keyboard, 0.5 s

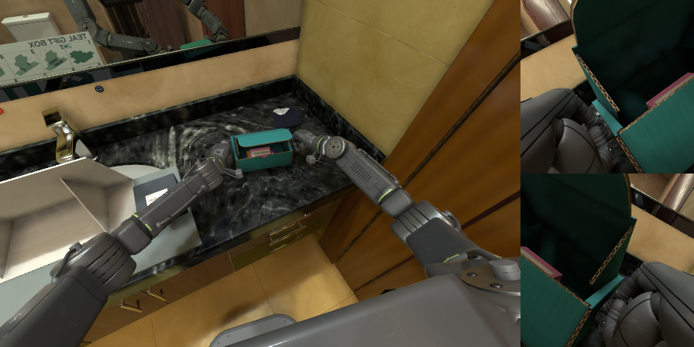R 110 580 570, -42 87 25, -39 -43 82, 0, tips 18 37 68, 14 40 105, 5 36 63, -8 34 56, -18 32 50. L -98 581 518, 21 88 42, 5 42 -91, 0, tips 18 -37 68, 14 -41 105, 5 -37 63, -8 -34 56, -19 -33 50. Base. Head -15 52. Camera 623, 0 79 61, 100 0 0

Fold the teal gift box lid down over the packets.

R> a21 s14 L> a12 s41
